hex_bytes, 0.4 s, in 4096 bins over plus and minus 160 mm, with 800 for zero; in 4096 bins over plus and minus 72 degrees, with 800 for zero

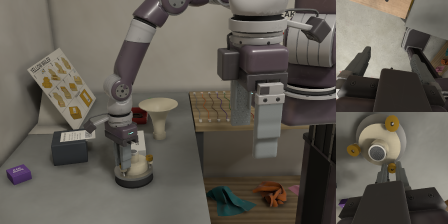R -143 500 911, -1 100 -1, 66 0 -76, 20. L 109 204 451, 1 100 0, -10 0 100, 94. Base. Camera 1399, -1 36 93, 100 3 0

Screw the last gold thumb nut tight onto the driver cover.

8018008008037FB5FAA1D800800800800800800000800800800
